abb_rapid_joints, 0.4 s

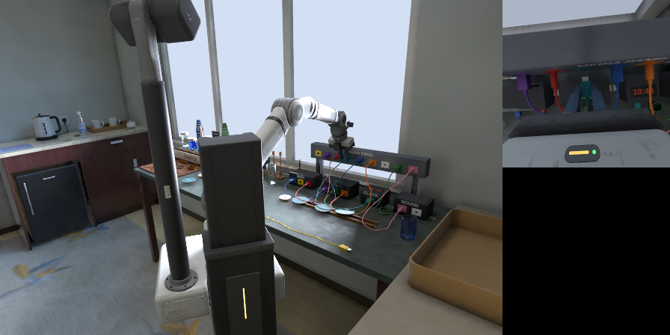R joints 56 50 58 -1 50 3, 496 -645 180, 20 -32 -93, -85 -52 0, 19. Torso joints 430. Base. Camera -815 88 615, 93 -19 -30, -22 -97 -6
MoveAbsJ [55.7,50.2,58.0,-1.1,49.9,3.4], vmax, fine, tool0;
g_MoveTo 18.8;
Set_torso [429.5];
Set_base [0.0,0.0,0.0];

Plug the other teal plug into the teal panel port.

MoveAbsJ [55.7,54.2,50.2,-1.1,53.5,3.3], vmax, fine, tool0;
g_MoveTo 9.7;
Set_base [-0.1,0.0,0.0];
